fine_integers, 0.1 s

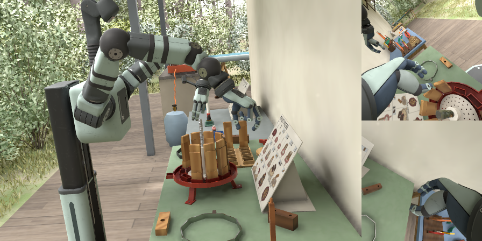R 575 -349 386, 1 0 -100, 92 -39 1, 36, tips 12 15 104, 19 64 105, 6 63 105, -8 34 55. L 408 4 342, -25 -1 -97, -1 100 -1, 24, tips 12 -20 104, 20 -56 105, 5 -56 105, -8 -35 50. Base. Camera 486 -1419 686, -9 97 -24, 99 7 -10
57506,-34855,38645,26187,17292,137,3605,1240,1499,10447,1941,6393,10537,560,6336,10524,-822,3400,5519,40787,412,34249,112,-28882,119,2364,1222,-2008,10407,1953,-5621,10544,534,-5644,10525,-813,-3472,5039,0,0,0

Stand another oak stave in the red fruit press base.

57559,-34795,38618,26175,17281,113,3616,1251,1510,10449,1938,6345,10536,557,6326,10524,-820,3401,5492,42659,4717,34393,3383,-28695,526,3147,1222,-1708,10407,1952,-6077,10546,532,-6062,10528,-812,-3370,5395,-8,4,1
